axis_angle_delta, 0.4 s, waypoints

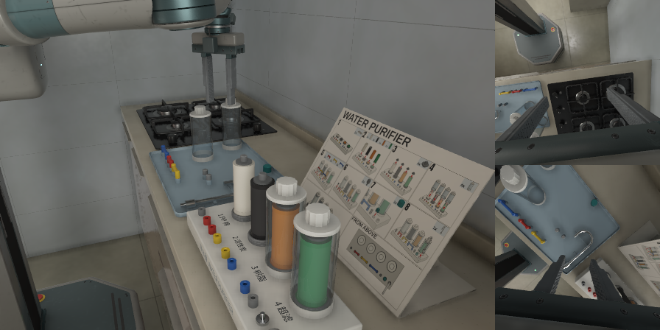R 550 -223 280, 0 -1 -100, 62 -78 1, 54. L 381 415 452, 0 0 -100, 0 100 0, 128. Base. Camera 239 -1180 532, 34 85 -40, 93 -38 -1

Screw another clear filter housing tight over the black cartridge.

right position: 0.7 17.1 -0.4; rotation: 0.03 0.01 1.00 18.5
left position: 0.0 0.1 0.0; rotation: -0.21 -0.98 -0.04 0.1
base: 0.0 0.0 0.0
